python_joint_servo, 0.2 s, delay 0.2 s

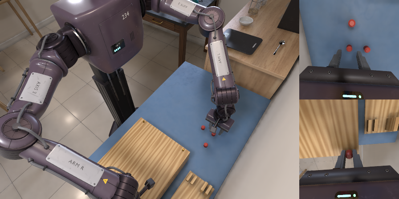R joints 94 53 -125 77 -59 9 26, 512 -398 114, 0 0 -100, 100 1 0, 19. L joints 83 9 -123 57 -56 11 -126, 565 100 57, 0 0 -100, -100 -1 0, 42. Torso joints 821. Base. Camera 653 -364 901, -45 39 -80, 75 65 -10
right.servo_j([1.636, 0.923, -2.187, 1.349, -1.026, 0.152, 0.446])
right.gripper.move(0.019)
left.servo_j([1.440, 0.156, -2.150, 0.990, -0.982, 0.199, -2.196])
left.gripper.move(0.042)
torso.move(0.821)
base.move(0.000, 0.000, 0.000)

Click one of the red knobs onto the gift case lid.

right.servo_j([1.622, 0.916, -2.187, 1.336, -1.016, 0.153, 0.443])
right.gripper.move(0.000)
